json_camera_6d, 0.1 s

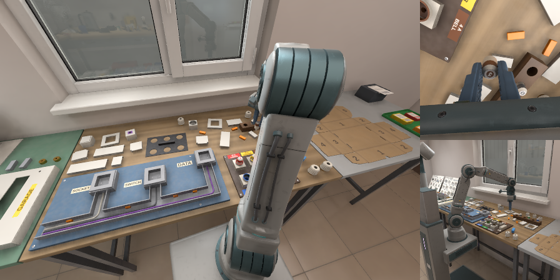R 214 -78 687, 0 71 70, -76 -46 46, 19. Base. Camera 550, 0 -71 -70
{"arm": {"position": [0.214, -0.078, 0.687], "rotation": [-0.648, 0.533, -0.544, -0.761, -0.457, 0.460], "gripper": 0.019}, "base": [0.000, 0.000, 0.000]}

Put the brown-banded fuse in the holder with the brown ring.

{"arm": {"position": [0.228, -0.042, 0.651], "rotation": [-0.649, 0.530, -0.546, -0.761, -0.455, 0.462], "gripper": 0.000}, "base": [0.000, 0.000, 0.000]}
